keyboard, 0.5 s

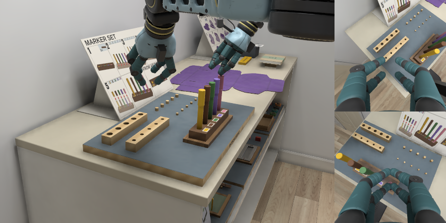R 165 253 1017, -55 84 -3, -6 0 100, 0, tips 19 -6 132, 19 7 132, -19 8 131, -19 -5 131. L -38 207 752, -17 84 51, 95 0 32, 19, tips 19 18 131, 19 -18 131, -19 -18 131, -19 18 131. Base. Camera 456, 1 37 93, 100 -3 0

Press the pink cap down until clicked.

R> f9 index 0 -1 0 middle 0 -1 -1 ring 0 2 -1 L> x1
